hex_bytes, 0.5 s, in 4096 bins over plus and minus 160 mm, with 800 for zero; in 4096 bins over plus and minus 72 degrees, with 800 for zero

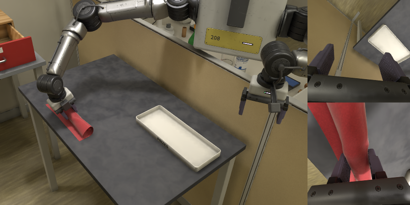R -326 839 1023, 26 94 21, 73 -33 60, 39. L 326 549 691, 0 100 0, -94 0 34, 94. Base. Camera 876, 2 60 80, 100 -4 0

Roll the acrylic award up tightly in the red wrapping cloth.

7FB7D37F57B28057FF70E800800800800800800000800800800
